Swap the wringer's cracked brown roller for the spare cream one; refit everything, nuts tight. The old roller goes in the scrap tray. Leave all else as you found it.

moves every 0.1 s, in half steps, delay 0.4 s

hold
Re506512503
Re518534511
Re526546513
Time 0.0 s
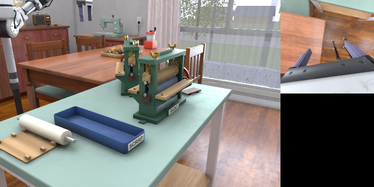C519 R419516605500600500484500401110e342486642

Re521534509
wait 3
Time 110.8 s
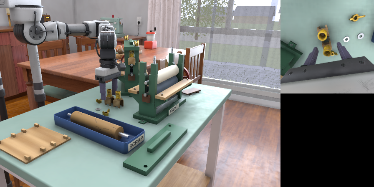C519 R465589485500600500447500415062e445524573

R500500500500500500460
R500500500500500500460
R500500500500500500460
R500500500500500500460
R500500500500500500467
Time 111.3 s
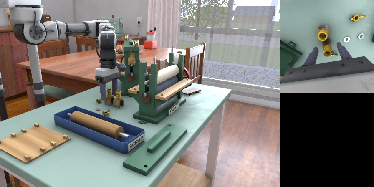C519 R465589485500600500447500415061e445524573

hold
hold
R500494500
R500482500
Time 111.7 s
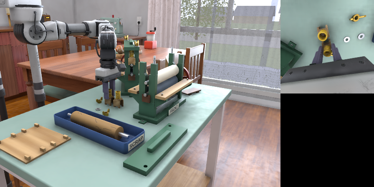C519 R465589485500600500447500415027e445524573

R504464502
R511438509
R520418518e489456508
R530406525e484450512
R541402530e484452509
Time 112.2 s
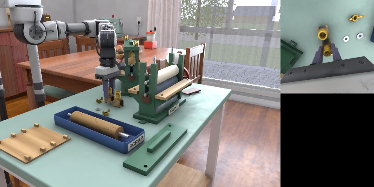C519 R465585485500600500447500415027e445522573

R550404533e486458508
R556406534e490460503
R560410533e497462492
R565414530e500462490
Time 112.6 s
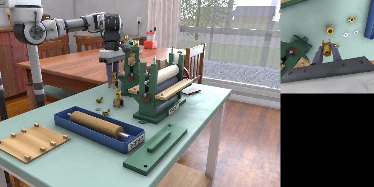C519 R471566490500600500447500415027e442512575

R570416526e508462480
R575420523e503440473
R579422518e506432464
R582424515e518448456
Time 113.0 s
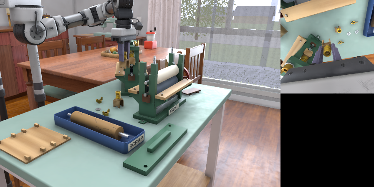C519 R482549497499600499447499415027e441506575

R587430512e531468446
R592438506e537478437
R598446497e543480423
R601460490e546486413
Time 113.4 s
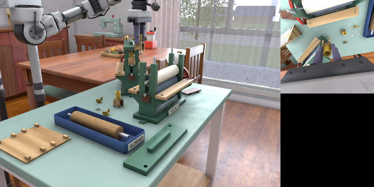C519 R501529502499600500447499415027e443493567

R597482485e546496409
R585512482e541510420
R563544482e531522446
R540564487
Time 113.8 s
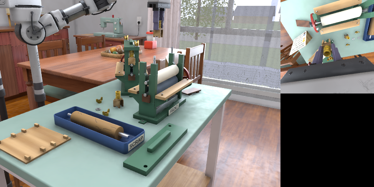C519 R518519502499600499447499415027e450489556

R518568494
R505558497
R500544500
R500530500
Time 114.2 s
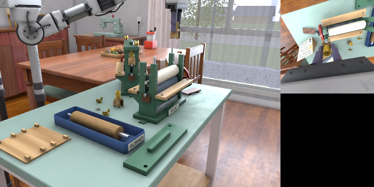C519 R535524499500600500448500415027e459492539

R500516500
hold
R500500500
hold
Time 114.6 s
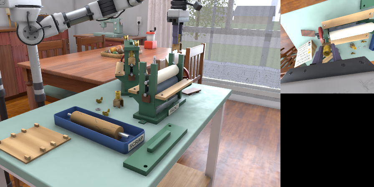C519 R535534499500600500447500415027e460497542

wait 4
R500502500
R501506502
R501508502
R500510500
R500510500
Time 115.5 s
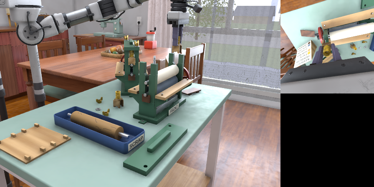C519 R535535498500600500447500415027e460498542

R500510500
R500510500
R500510500
R500510500
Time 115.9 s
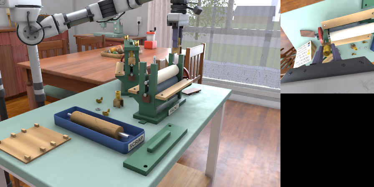C519 R535537499500600500447500415027e460499543

R500512500
R500512500e498500504
R500512500
R500510500
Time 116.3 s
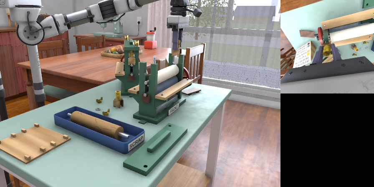C519 R536539499500600500447500415027e460500543

R500510500
R500510500
R500510500
R500510500
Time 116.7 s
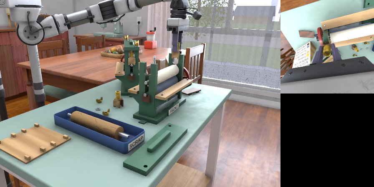C519 R535542499500600500447500415027e460501544

R500510500
R500510500
R500510500
R500512500
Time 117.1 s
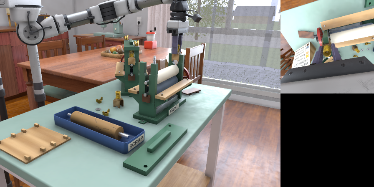C519 R536544499500600500447500415027e460502544

R500512500
R500510500
R500510500
R500510500
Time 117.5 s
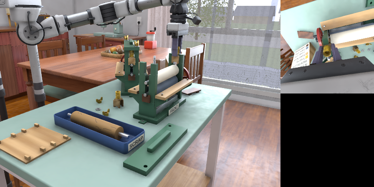C519 R536546499500600500447500415027e460503545

R500512500
R500510500
R500510500
R500510500
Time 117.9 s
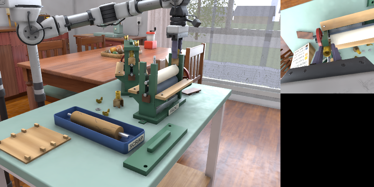C519 R535548499500600500447500415027e460504545

R500512500
R500510500
R500510500
R500510500e496502505
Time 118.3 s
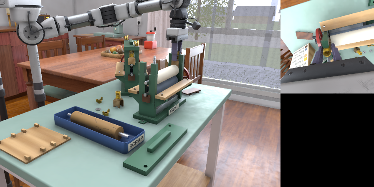C519 R535551499500600500447500415027e460506546

R500510500e497496502
Re498500501
R502502499
hold
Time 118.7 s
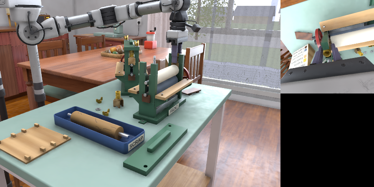C519 R536553499500600500447500415027e461507546

hold
R500502500
hold
hold
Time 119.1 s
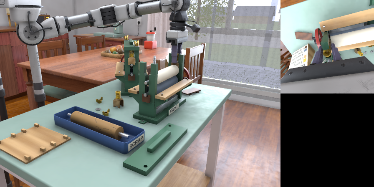C519 R536553499500600500447500415027e460506546

R500502500500500500519
hold
hold
hold
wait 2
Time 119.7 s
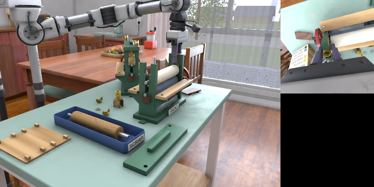C519 R535553499500600500447500415027e460506546

R500498500
R500490500
R500478500
R499456498
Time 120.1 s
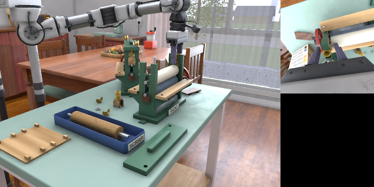C519 R535553499500600500447500415046e460506546

R499432498
R490422497e493460490
R478426493e486460500
R454446486e481466518
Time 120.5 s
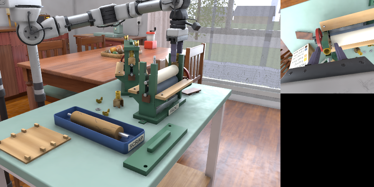C519 R535548499500600500447500415046e460504546

R428472478
R408504470
R395530466
R393550466e473514556
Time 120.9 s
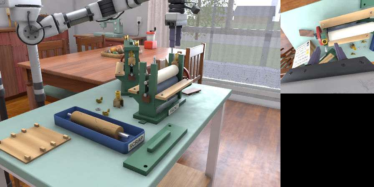C519 R530533497500600500447500415046e458496546

R395562466498502501500e476518549
R399570468e484522536
R405578469e488528531
R410584470
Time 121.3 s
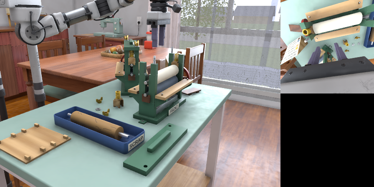C519 R513536491501600500447501415046e454497554

R414590472
R425596477e503538508
R437600481e505538504
R458594486
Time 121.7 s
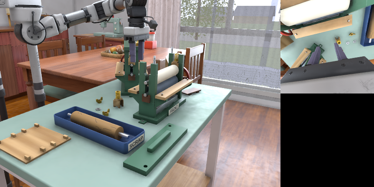C519 R490554483501600500447500415046e450503564

R477580492
R492568499
R497560500
R500548500e503518498
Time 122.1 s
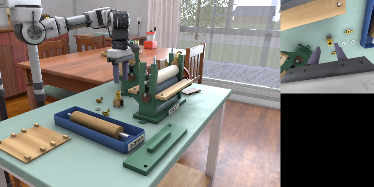C519 R476574479500600500447500415046e450511565

R502534499
R503518500
R500506500
hold
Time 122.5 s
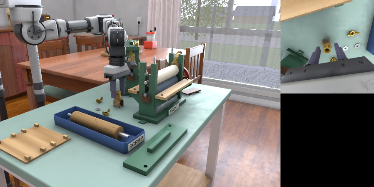C519 R475586479500600499447499415046e451517565

hold
R500500500500500500460
R500500500500500500460
R500500500500500500460
hold
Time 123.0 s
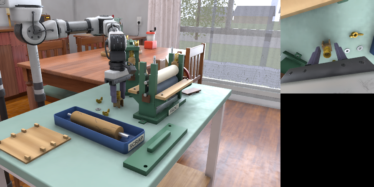C519 R475589479500600499447499415046e452519565

R500500500500500500467
hold
hold
R500490500
R500476500
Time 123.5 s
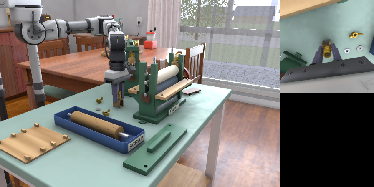C519 R475589479500600499447499415027e452519565

R502450499
R505424497
R509404491e499446491
R512394486
R519390479
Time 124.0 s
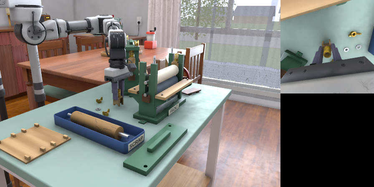C519 R475586479500600499447499415027e451518565

R525392473
R533396464e515450455
R539402458e517448444
R546408450e520454435
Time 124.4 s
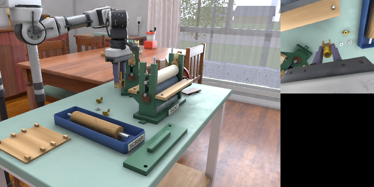C519 R478562476500600499447499415027e452506562

R554416445e523462425
R561426437e524468417
R565438432e524474409
R561456437e521484412
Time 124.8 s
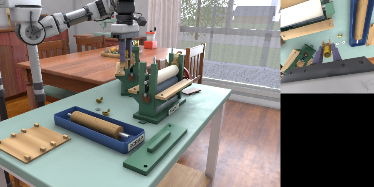C519 R485543469500600499447499415027e454498554

R554478445e516494422
R539506462
R521532481
R507542495
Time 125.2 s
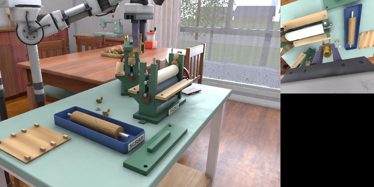C519 R499528454499600500447499415027e460490532

R501538502
R501524502
R500510500
hold
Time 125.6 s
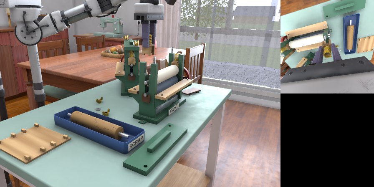C519 R505532449500600500447500415027e462493526

hold
hold
hold
hold
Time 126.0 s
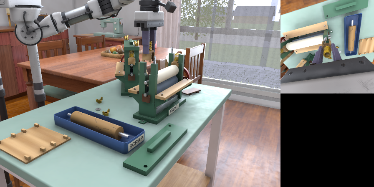C519 R505535449500600500447500415027e463494527

R500500500
R500502500
R500504500500502500500
R500508500
R501510502
R501512502
R500512500
R499510498
R500510500e500496500
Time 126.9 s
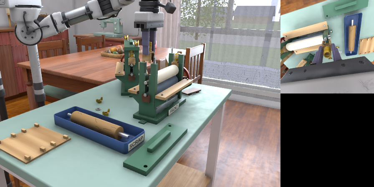C519 R505536449500600500446500416027e463495527

R502510499
R500510500
R500510500
R501510502
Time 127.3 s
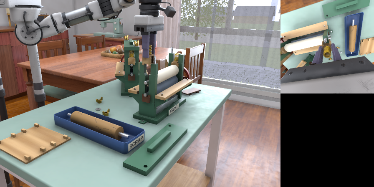C519 R505538449500600500446500416027e463496527

R500510500
R500512500
R500512500
R500510500
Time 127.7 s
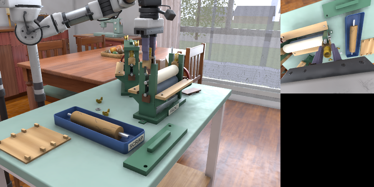C519 R505541449500600499446500416027e464497528

R500510500
R500510500
R500512500
R500510500
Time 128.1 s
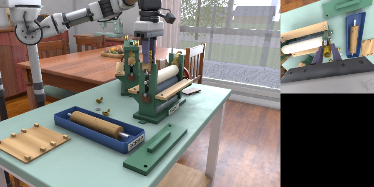C519 R505543449500600500446500416027e464498528

R500510500
R500510500
R500510500
R500510500
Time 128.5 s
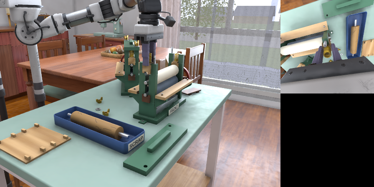C519 R505546449500600499446500416027e464499528

R500512500
R500512500
R500512500
R500510500
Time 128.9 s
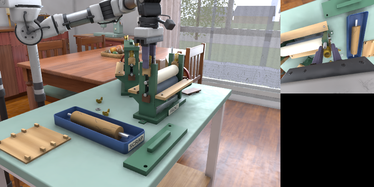C519 R505548449500600500446500416027e464500529

R500510500
R500510500
R501510502
R501510502e500498500
